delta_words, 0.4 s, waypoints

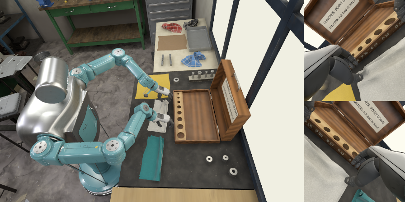R -32 957 583, 6 100 0, 100 -6 -6, 42, tips 15 19 124, 21 76 126, 4 76 126. L -20 956 783, 6 100 -1, -100 6 5, 30, tips 15 -24 124, 21 -69 125, 4 -69 125. Base. Camera 1005, -9 77 63, 99 12 0

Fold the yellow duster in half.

R left 35 up 37 tipleft 1 open 38t500481500i500518500m500519500 L left 36 up 38 away 4 tipleft 1 open 47t500525500i500475500m500475500 B500500500
